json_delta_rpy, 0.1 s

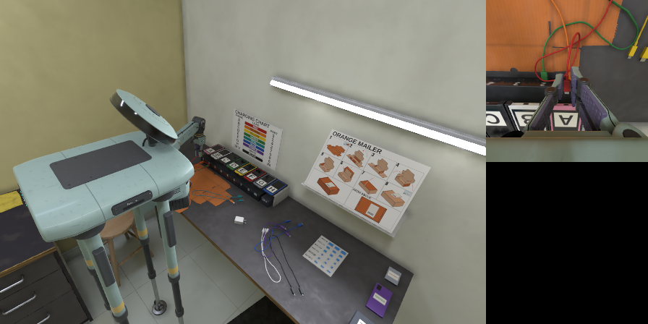R 708 463 865, 0 -1 -100, -2 100 -1, 11. Base. Camera -204 -777 1808, 63 56 -55, 70 -71 8

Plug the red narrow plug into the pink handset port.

{"arm": {"position": {"x": 2.6, "y": 0.0, "z": -0.3}, "grip": 0.00}}
